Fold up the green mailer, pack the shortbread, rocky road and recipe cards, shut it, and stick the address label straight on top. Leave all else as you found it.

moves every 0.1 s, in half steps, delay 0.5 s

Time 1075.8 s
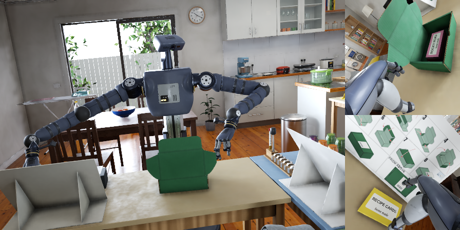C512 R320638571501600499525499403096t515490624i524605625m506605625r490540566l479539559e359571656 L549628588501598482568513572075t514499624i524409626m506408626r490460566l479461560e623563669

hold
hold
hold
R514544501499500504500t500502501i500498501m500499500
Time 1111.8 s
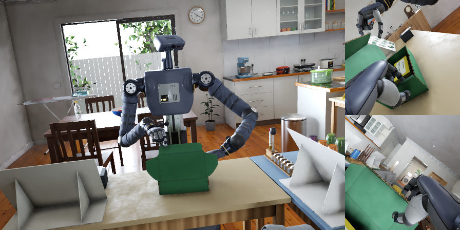C512 R477606576525576440530435430032t515514624i515577625m506543574r490541566l479539559e412624678 L526647586466594499594534503018t515476624i515429625m507455566r490459560l478460554e601596652

R460500499511470506500 L580454493499500502500r500500502l500500501
R462504500504472508500 L576462489490498500500r500500502
R471510507491474511500 L550464489477498500500
R479516514483474515500 L526464490467498499500
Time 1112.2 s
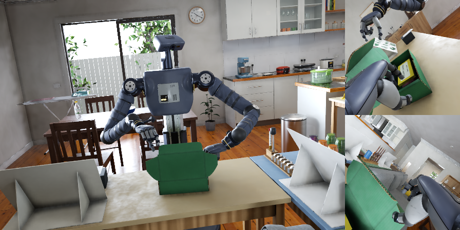C512 R466603571531583453547444432033t515514624i515580625m506543574r490541566l479539559e390612662 L529637587466594498594534503027t515482624i515424625m507457573r490459563l479461558e604592653

R480518515482472516500 L512468492464496500500
R480516512482472516500 L506472489464494500500
R480518512482474516500 L504472488466494498500
R482518513482474516500 L504472488466496498500
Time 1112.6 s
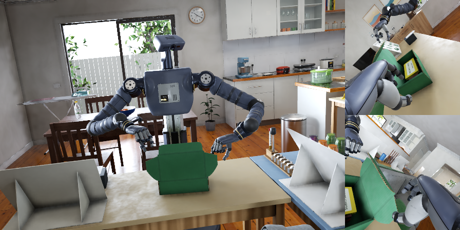C512 R458604572534586463564450442033t515514624i515580625m506543574r490541566l479539559e373596658 L545627584466594492594534502027t515482625i515424625m507457574r490459565l479461560e611584657

R480518512482474516500 L506474489464496500500
R480518512479474517500 L503480493472496500500e508488522
R480518515479472517500
R480518512481472518500
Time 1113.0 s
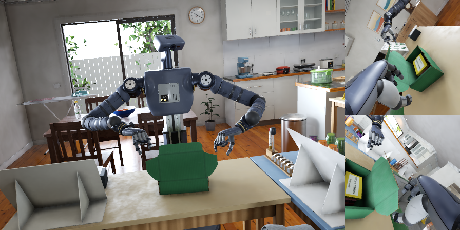C512 R453608575531585457581453466033t515514624i515580625m506543574r490541566l479539559e364586661 L547619581468587464594533495027t515482625i515424625m507457574r490459566l479461560e617579666

R478520511482474516500 L500500500
R485514509486480512500
R493506505492490507500
hold
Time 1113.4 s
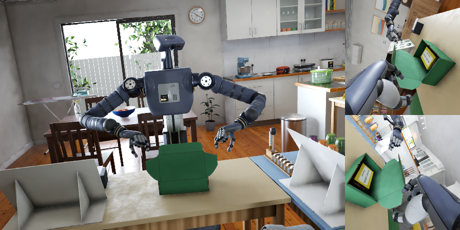C512 R448612578530581450591460490033t515514624i515580625m506543574r490541566l479539559e362583663 L548614579469579447595531491027t515482625i515424625m507457574r490459566l479461560e618577670

hold
hold
hold
R503508493496494499500t500504500i500496500 L493508492493506499500t500495500i500505500
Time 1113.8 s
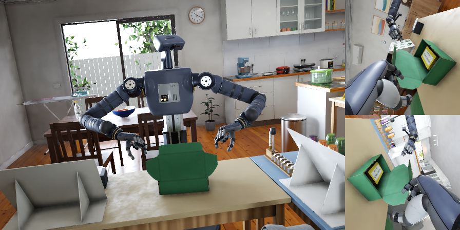C512 R445614579530579446595468507033t515514624i515580625m506543574r490541566l479539559e362583665 L548615578469579447595531491027t515482625i515424625m507457574r490459566l479461560e618577670

R508516483490486500500t500505500i500495500 L488516486487512500500t500495499i501505499
R512518479488484498500t500505500i500495500 L488520480486514502500t501485497i502514497m500500498r500500498l500499498
R512518479487484497500t500504500i500496500 L489520481488514503500t500498500i500503500m500500501r500500501l500499500
R512518482486484499500t500504500i500496500 L488520483486514502500t501491499i501509499m500500499r500500499l500500499
R512518482486486499500t500504500i500496500 L488518483486514502500t499505501i499495501m500500501r500500501l500500501
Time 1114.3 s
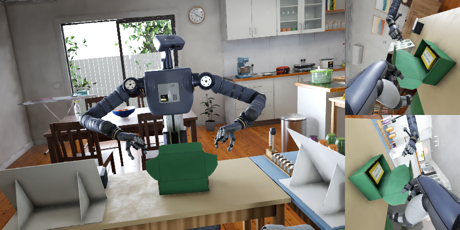C512 R445615579531578445595469510032t515514624i515579625m506543574r490541566l479539559e362584664 L548615578468578446594531489026t515482625i515425625m507457574r490459566l479461560e618578670

R512518479486486499500 L488518483486512502500i499496501
R512518479488484498500t500510498i501490498m500500498r500500498l500500498 L488520483486512502500t499506501
R511518480488484498500t500502500i501497500m500501500r500500499l500499500 L489520481487514500500
R511518480487484500500t500508499i501493499m500500498r500500498l500500499 L488518480487512500500
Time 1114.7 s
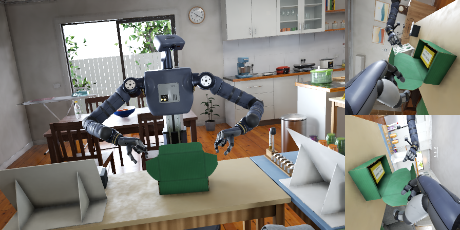C512 R448619574539572442592469525023t515520624i515573625m506543574r490541566l479539559e368591661 L545619574461571442592530475013t516473624i516434625m507457574r490459565l478460559e612587666

R514516476487486500500t499496501i499505501m500500501r500500501l500500501 L485514477489510501500
R517512473491490498500t500496501 L484510475493508502500
R519508477496494499500 L483506476497504500500
R519502479 L481502482
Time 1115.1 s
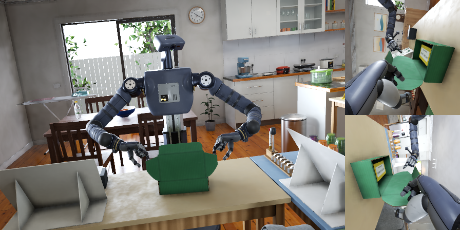C512 R451622570546566441588471537013t515526624i516567624m506543573r490541565l479539558e372595658 L542623570455565439589528465018t515477624i515430625m507457574r490459566l478461559e608592663

R520500488t500499500 L480498489
R522500495 L481498495
R522498498 L481498498
R520498498 L481500498
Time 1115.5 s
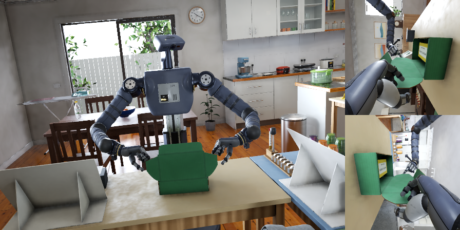C512 R454625565552561440584474547017t515524624i515570625m506543574r490540566l478539559e379598652 L539625565450560438586527456019t515477624i515430626m507457574r490459566l478460559e602597658

R513500500 L487500500
hold
hold
hold
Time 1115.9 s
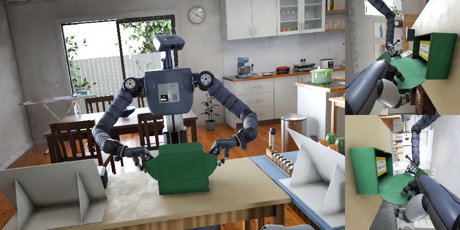C512 R459626562552561440584474548019t515523625i515571625m506543574r490540566l478539559e383599649 L535625563450561438586526456019t515477624i515430626m507457574r490459566l478460559e599598654

R499500502500504500500t500505500i500497500 L502500501500498500500t500495500i500505500
R499500504500508500500t500506500i500496500 L500500503500494500500t500494500
R500500510500516500500 L498500509500486500500i500506500e515496523
R504500514498524499500t500499500i500495500 L494500513499478502500t500495500i500501500
